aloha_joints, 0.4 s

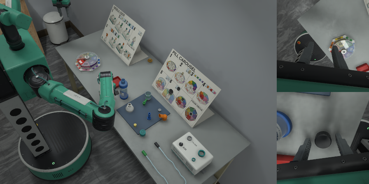R joints 96 69 -114 132 -101 75 -45, 410 -309 19, 0 0 -100, -95 -32 0, 60. L joints 133 65 -107 119 117 -101 99, 443 321 312, 0 -1 -100, 71 -70 1, 44. Torso joints 557. Base. Camera 1 -1216 1239, 38 53 -76, 82 -57 1
[2.323, 1.132, -1.865, 2.073, 2.035, -1.754, 1.732, 0.40, 1.683, 1.212, -1.988, 2.298, -1.757, 1.311, -0.790, 0.54, 0.557, 0.000, 0.000, 0.000]

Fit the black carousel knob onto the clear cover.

[2.317, 1.135, -1.869, 2.079, 2.029, -1.747, 1.733, 0.40, 1.678, 1.207, -2.005, 2.294, -1.772, 1.295, -0.785, 0.54, 0.562, 0.000, 0.000, 0.000]
